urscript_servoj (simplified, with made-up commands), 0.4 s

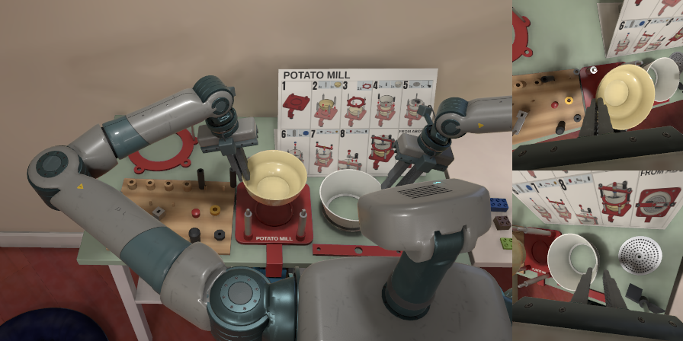R joints 117 37 -125 118 -71 48 -114, 528 -114 109, 0 31 -95, 1 -95 -31, 26. L joints 93 59 -84 119 102 -84 61, 519 257 154, 1 -24 -97, 2 -97 24, 3. Torso joints 614. Base. Camera -299 214 1131, 65 1 -76, 3 -100 1
right: servoj([2.0388, 0.6491, -2.1820, 2.0587, -1.2342, 0.8365, -1.9821])
right: rq_move(204)
left: servoj([1.6146, 1.0371, -1.4591, 2.0728, 1.7762, -1.4711, 1.0645])
left: rq_move(249)
set_torso([0.614])
set_base([0.000, 0.000, 0.0000])

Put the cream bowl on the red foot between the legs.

right: servoj([2.0386, 0.6492, -2.1829, 2.0599, -1.2363, 0.8350, -1.9806])
left: servoj([1.5695, 1.0459, -1.5034, 2.0925, 1.7246, -1.3998, 1.0594])
left: rq_move(254)
set_base([0.000, 0.000, 0.0005])
